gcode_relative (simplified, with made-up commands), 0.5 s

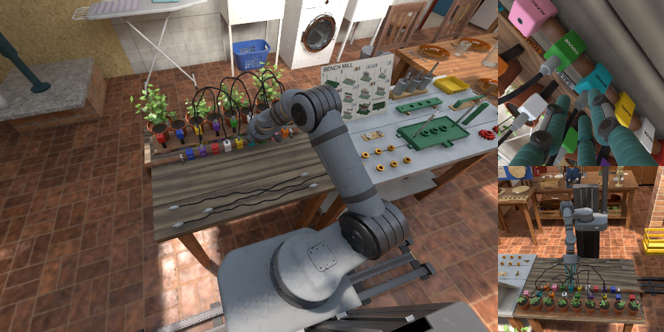R 675 -70 83, 61 1 -79, -79 -4 -61, 27. Base. Head -17 54. Camera 10 147 789, 56 -17 -81, -29 -96 0

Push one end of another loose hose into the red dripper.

G91 G1 X-58.6 Y12.8 Z69.8 A2.5 B1.3 C-7.1 S26.8
